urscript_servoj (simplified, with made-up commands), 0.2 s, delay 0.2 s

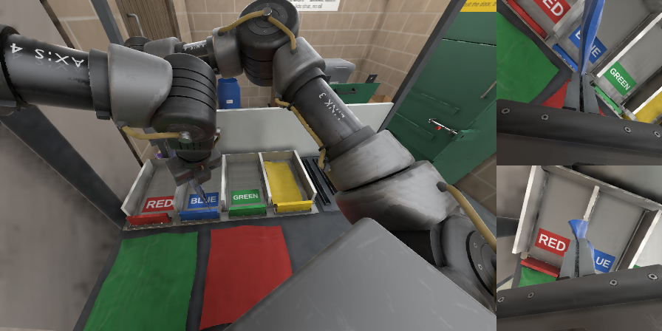R joints 119 4 -114 79 -66 13 -21, 646 -60 219, 34 4 -94, 12 -99 0, 2. L joints 129 -16 -105 98 -70 16 31, 457 -84 219, 34 5 -94, 12 -99 -1, 2. Torso joints 719. Base. Head -32 43. Camera 122 -45 564, 62 -38 -68, -52 -85 0
right: servoj([2.0689, 0.0779, -1.9956, 1.3790, -1.1520, 0.2339, -0.3666])
right: rq_move(250)
left: servoj([2.2524, -0.2709, -1.8339, 1.7190, -1.2160, 0.2869, 0.5329])
left: rq_move(250)
set_torso([0.719])
set_base([0.000, 0.000, 0.0000])
set_head([-0.5513, 0.7491])

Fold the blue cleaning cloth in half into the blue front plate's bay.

right: servoj([2.0663, 0.0740, -1.9981, 1.3690, -1.1510, 0.2364, -0.3714])
right: rq_move(244)
left: servoj([2.2502, -0.2704, -1.8357, 1.7178, -1.2147, 0.2857, 0.5303])
left: rq_move(255)
set_base([0.000, 0.000, 0.0011])
set_head([-0.5494, 0.7491])
